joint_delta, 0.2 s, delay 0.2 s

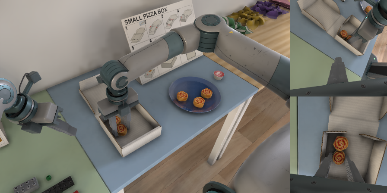R joints 95 -1 -98 92 95 -81 90, 520 141 764, 0 1 -100, 4 -100 -1, 41. L joints 81 68 -70 112 111 -82 2, 527 305 863, 2 -47 -88, -68 -65 33, 0. Torso joints 522. Base. Camera 71 332 1421, 59 -39 -71, -54 -84 1

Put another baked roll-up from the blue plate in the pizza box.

R500499500498502498498499 L500500500500500500500501 B500500500
